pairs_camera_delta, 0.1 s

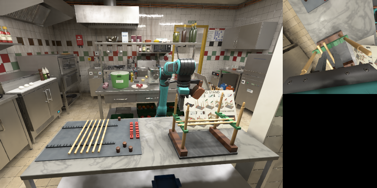R 223 71 725, 0 94 34, 13 -34 93, 23. Base. Camera 589, 0 -94 -34

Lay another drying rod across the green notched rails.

position x=-76 y=+11 z=+15 rotation rx=+0.1 ry=+9.2 rz=+3.8 | base forward=+0 left=+0 turn_left=+0.0
